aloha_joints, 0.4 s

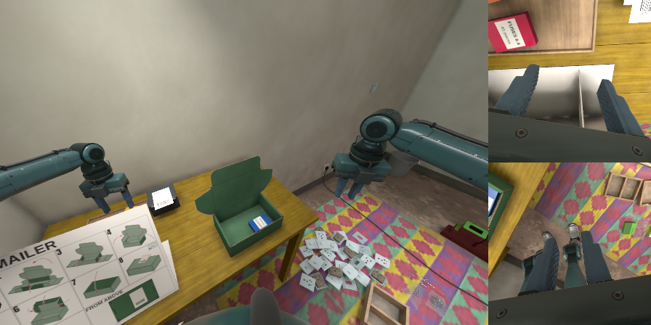R joints 83 51 -75 100 87 -100 54, 474 -248 1074, 0 1 -100, -10 -100 -1, 26. L joints 74 70 -84 76 92 -86 26, 446 483 961, -11 -8 -99, 35 -94 4, 66. Torso joints 475. Base. Camera 117 9 1420, 81 8 -58, 10 -100 0
[1.294, 1.218, -1.459, 1.334, 1.603, -1.502, 0.462, 0.60, 1.454, 0.882, -1.315, 1.737, 1.525, -1.739, 0.938, 0.23, 0.475, 0.000, 0.000, 0.000]

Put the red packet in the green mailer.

[1.137, 1.313, -1.469, 1.155, 1.697, -1.379, 0.576, 0.60, 1.454, 0.881, -1.316, 1.736, 1.524, -1.739, 0.938, 0.23, 0.475, 0.000, 0.000, 0.000]
